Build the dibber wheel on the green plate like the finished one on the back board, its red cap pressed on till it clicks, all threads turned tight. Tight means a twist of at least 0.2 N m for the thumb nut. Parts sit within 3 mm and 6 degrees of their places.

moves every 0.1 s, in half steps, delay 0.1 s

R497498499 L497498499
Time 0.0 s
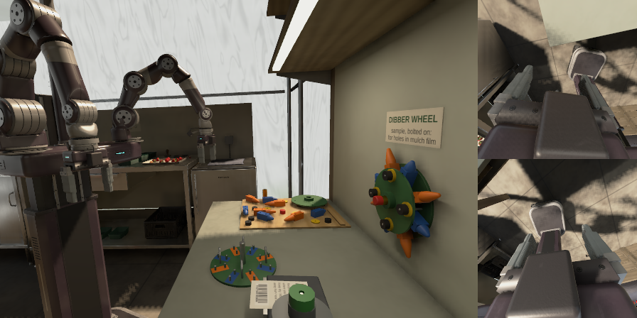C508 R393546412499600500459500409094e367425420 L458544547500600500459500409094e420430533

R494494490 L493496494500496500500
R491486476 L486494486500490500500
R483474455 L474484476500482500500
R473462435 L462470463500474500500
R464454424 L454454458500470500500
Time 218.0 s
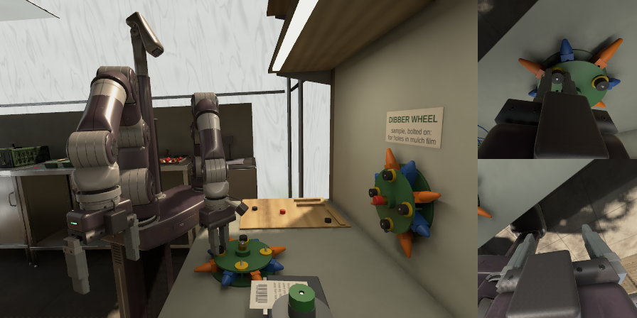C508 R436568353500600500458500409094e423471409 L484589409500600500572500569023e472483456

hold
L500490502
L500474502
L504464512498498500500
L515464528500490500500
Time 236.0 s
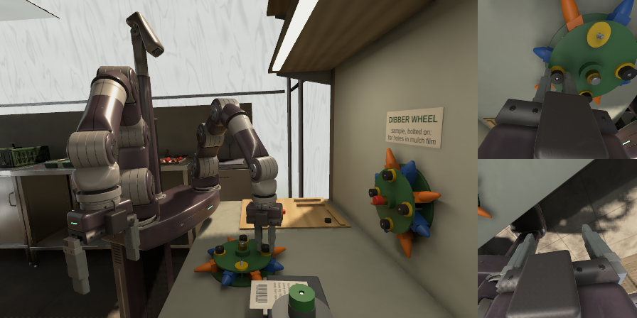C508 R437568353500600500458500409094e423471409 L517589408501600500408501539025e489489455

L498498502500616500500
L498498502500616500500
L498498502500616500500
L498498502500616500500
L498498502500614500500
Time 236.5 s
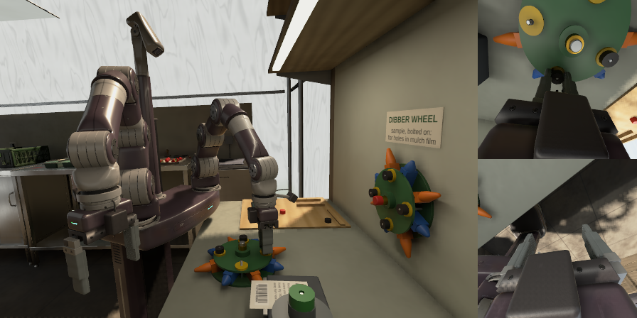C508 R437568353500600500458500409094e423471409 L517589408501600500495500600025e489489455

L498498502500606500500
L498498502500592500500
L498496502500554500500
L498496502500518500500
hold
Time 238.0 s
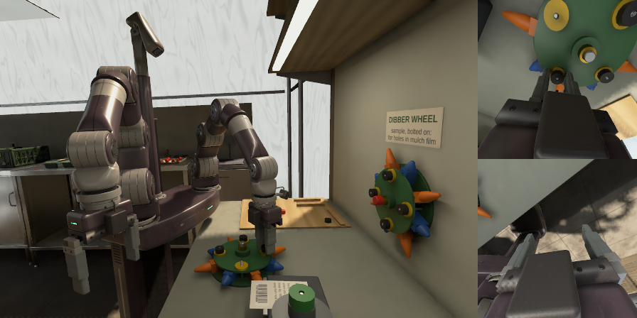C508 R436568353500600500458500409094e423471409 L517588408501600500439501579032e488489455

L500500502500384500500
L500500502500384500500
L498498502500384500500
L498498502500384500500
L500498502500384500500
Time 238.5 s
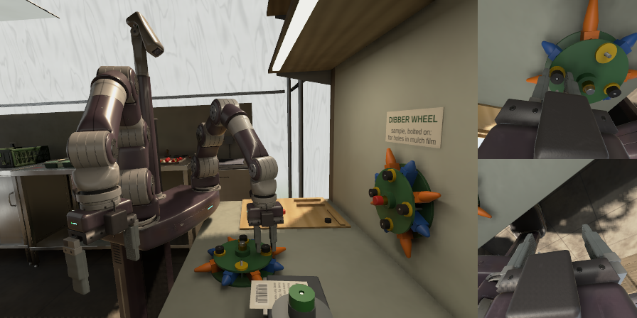C508 R436568353500600500458500409094e423471409 L517588408501600500400501492032e488489455

L500498502500384500500
L500498502500384500500
L500498502500384500500
L500498504498382500500
L498498504498382500500
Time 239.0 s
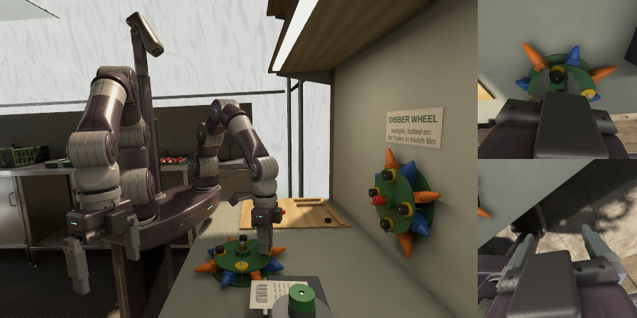C508 R436568353500600500458500409094e423471409 L517588408500600501474501404032e489489455

L498498502500384500500
L500498500500384500500
L500498502500384498500
L500498502500384498500
L498498502500384500500
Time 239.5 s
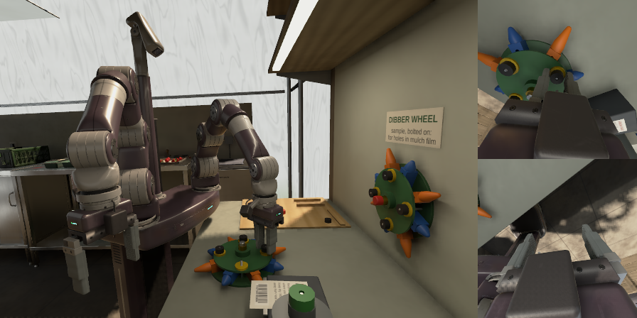C508 R436568353500600500458500409094e423471409 L517588408500600500575500434032e489489455

L498498502500384500500
L500500502500392500500
L500500502500428500500
L500498504500466500468
hold
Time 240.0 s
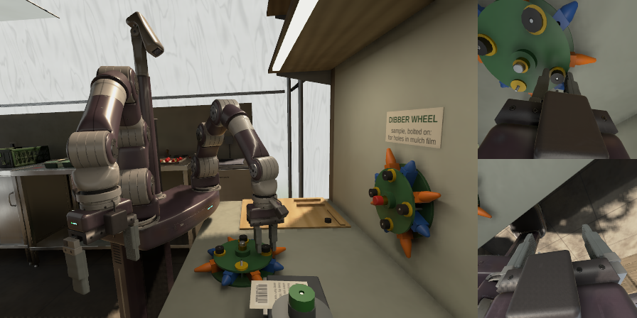C508 R436568353500600500458500409094e423471409 L517589408500600500597500525032e489489455

L498498502
hold
L498498502500508500500
L498498502500550500500
L498498502500594500500
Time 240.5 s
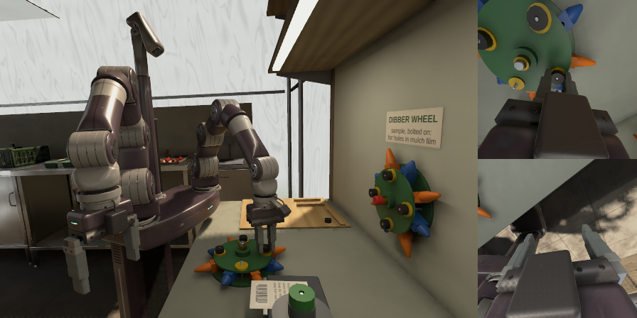C508 R437568353500600500458500409094e423471409 L517588408500600500596500527024e489489455

L498498502498612500500
L498498502498616500500
L498498502500616500500
L498498502500616500500
L498498502500616500500
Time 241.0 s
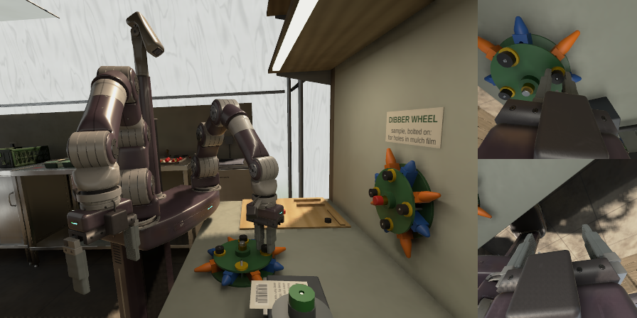C508 R437568353500600500458500409094e423471409 L517588408500600500574500433024e488489455

L498498502500616500500
L498498502500616502500
Re498500500 L498498502500616502500e504494496
L498498502500616500500
L498498502500618500500
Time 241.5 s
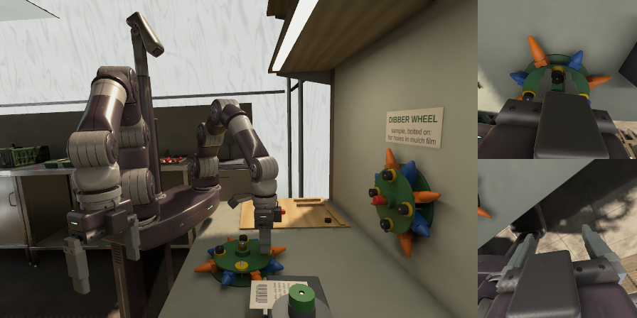C508 R437568353500600500458500409094e423471409 L517588408500600500473500404024e489489455

L498498502500618500500
L498498502500616502500
L498498502500616502500
L498498502500616500500
L498498502498616500500
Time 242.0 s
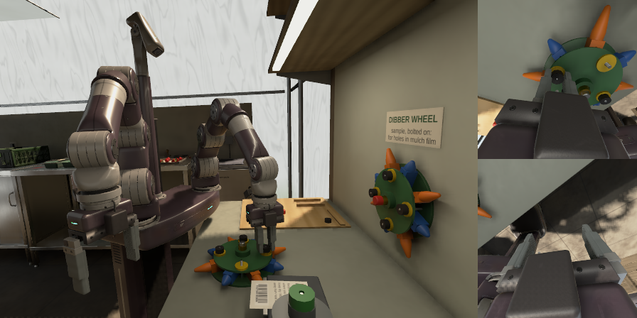C508 R437568353500600500458500409094e423471409 L517589408500600500402501482024e489489454

L498498502500616502500
L498498502500616500500
L498498502500616500500
L498498502500616500500
L498498502500616502500
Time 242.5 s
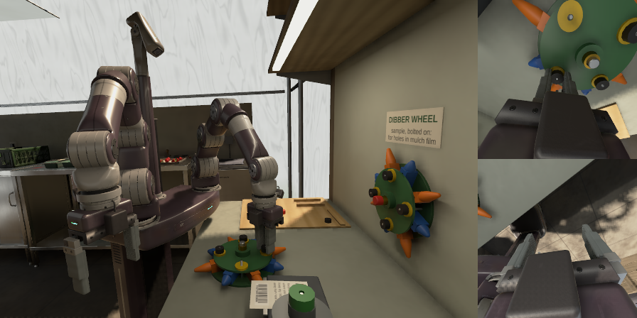C508 R437568353500600500458500409094e423471409 L517589408501600500441500581024e489489455

L498498502500616502500
L498498502500616500500
L498496502498616500500
L498496502498610500500
L498496502500572500500
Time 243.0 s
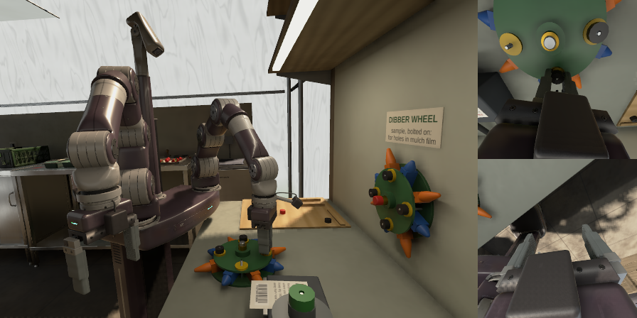C508 R437568353500600500458500409094e423471409 L517589408500600500546500589024e489489455

L498496502500532500500
L498496502500512500500
hold
hold
L498496502500450500510
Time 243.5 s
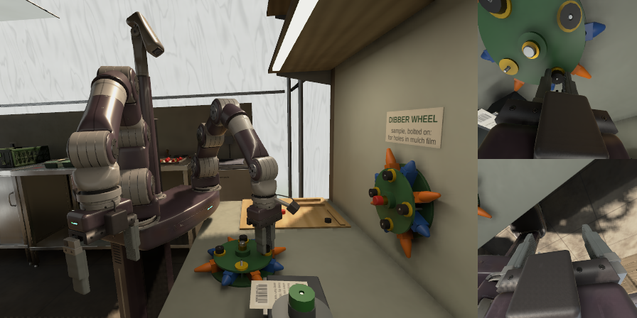C508 R437568353500600500458500409094e423471409 L517589408501600500574500567024e489489455

L498496502500400500507
L500498502500384500500
L500500502500384500500
L500500504500384500500
L500498504500386498500
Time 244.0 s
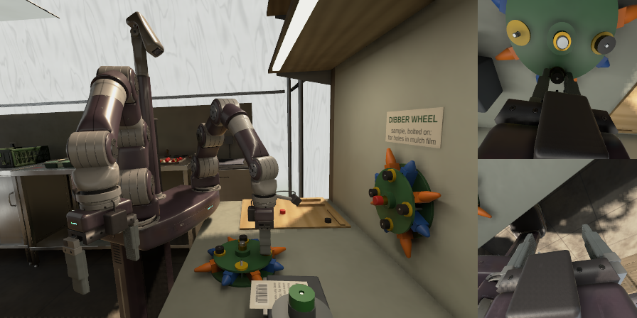C508 R436568353500600500458500409094e423471409 L517588408500600500501500600031e489489455

L500498502500384498500
L498500502500384500500
L498500502500382500500
L500498502500384500500
L500498502500384500500
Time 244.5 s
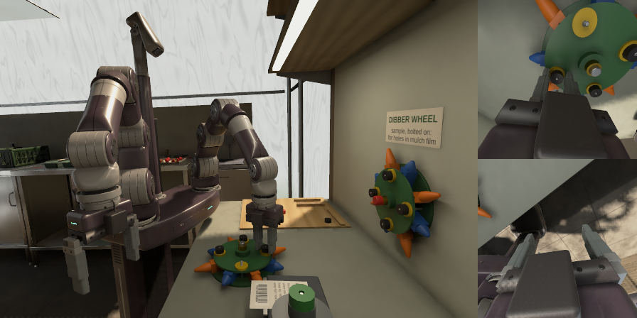C508 R436568353500600500458500409094e423471409 L517589408501600500411500545031e489489455

L500498502500384500500
L498498502500384500500
L498498504500384500500
L500498504500384500500
L500498502500384500500
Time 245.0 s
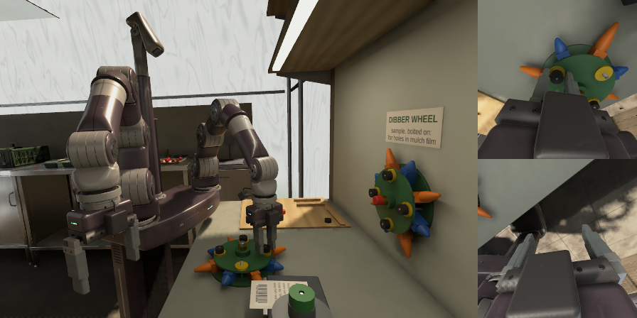C508 R436568353500600500458500409094e423471409 L517589408500600500420500440031e489489455

L500500502500384500500
L498500502500384498500
L498498502500384498500
L500498502500384500500
L500498502498384500500
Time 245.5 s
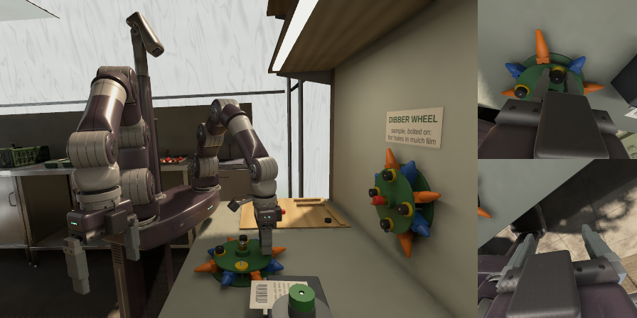C508 R436568353500600500458500409094e423471409 L517589408500600500507500400031e489489455

L500498502500384500500
L498498502500384500500
L498498502500386498500
L500498502500394498500
L500498502500410500468
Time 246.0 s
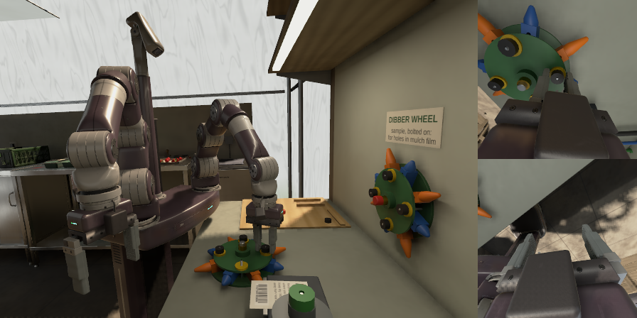C508 R436568353500600500458500409094e423471409 L517589408500600500593500462031e489489455

L500500504500446500500
hold
hold
L498500504500508500500
L498500504500550500500
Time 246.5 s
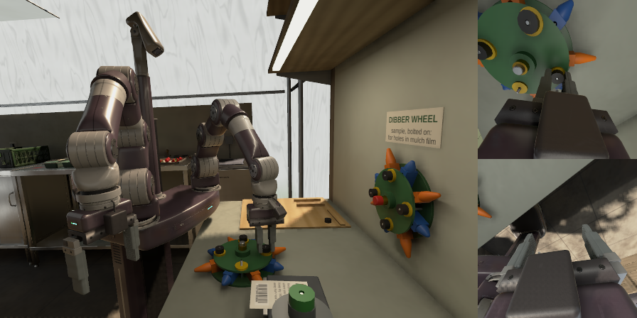C508 R436568353500600500458500409094e423471409 L517589408500600500599500515024e489489455

L498500504500594500500
L498500504500614500500
L498500504500618500500
L500500504500618500500
L500498502500618502500
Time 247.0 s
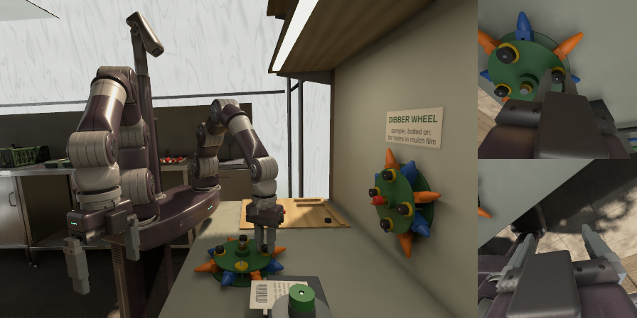C508 R436568353500600500458500409094e423471409 L517589408500600500579500439024e489489455

L500498502500618502500
L500498502500618500500
L500498502500616500500
L500498502500616500500
L500498502500616500500
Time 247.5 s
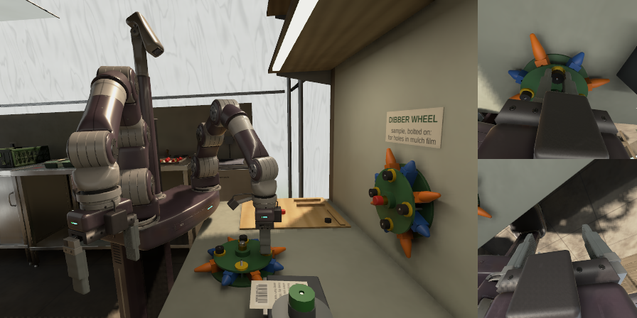C508 R436568353500600500458500409094e423471409 L517589408500600500480500402024e489489455

L500498502498616500500
L500498502498616500500
L500498502500618500500
L500498502500616500500
L500498502500616500500
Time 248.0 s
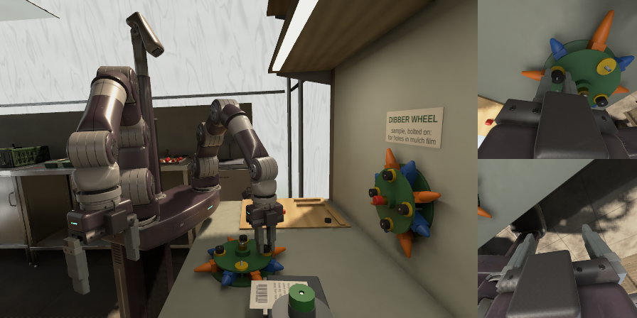C508 R436568353500600500458500409094e423471409 L517589408500600500403500475024e489489455

L498498502500616500500
L498498502500618500500
L498498502500616500500
L498498502500616500500
L498498502500616500500
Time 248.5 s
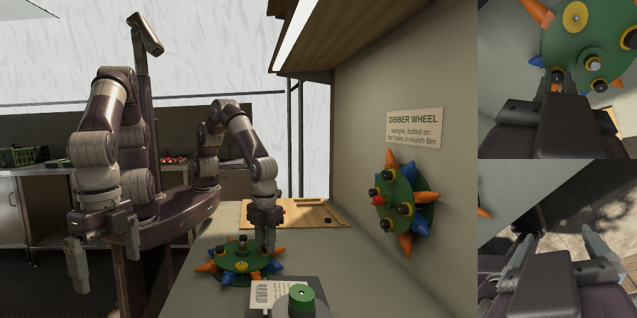C508 R437568353500600500458500409094e423471409 L517589408501600500435501576024e488489455

L498498502500618502500
Re500500500 L498498502500616500500e504496494
L498498502500614500500
L498498502500606500500
L498498502500590500500
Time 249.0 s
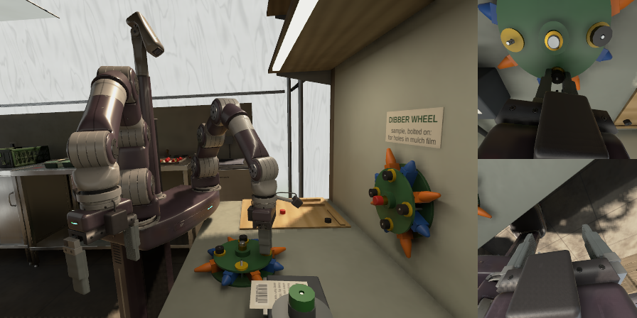C508 R437568353500600500458500409094e423471409 L517589408500600500538500592024e489489454

L498498502500552500500
L498498502500518500500
hold
hold
L498498502500450500510
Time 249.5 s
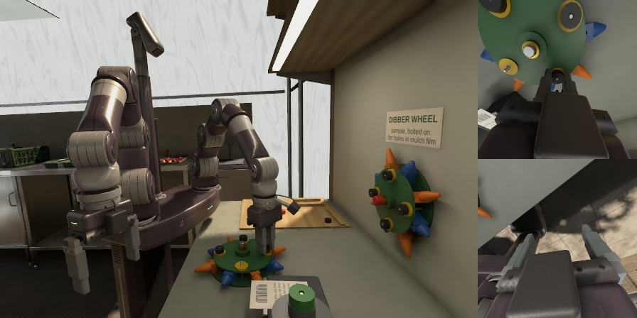C508 R437568353500600500458500409094e423471409 L517589408500600500574500568024e489489454

L498498502500402500508
L498498502500384500500
L500498502500382500500
L500498504500384500500
L500498504500384500500
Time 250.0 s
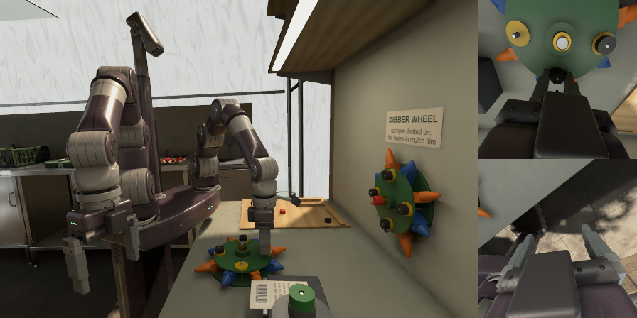C508 R436568353500600500458500409094e423471409 L517589408500600500501500600032e489489454

L500498502500384498500
L500498502502384500500
L498498502500384500500
L500500502500384500500
L500500502500384500500
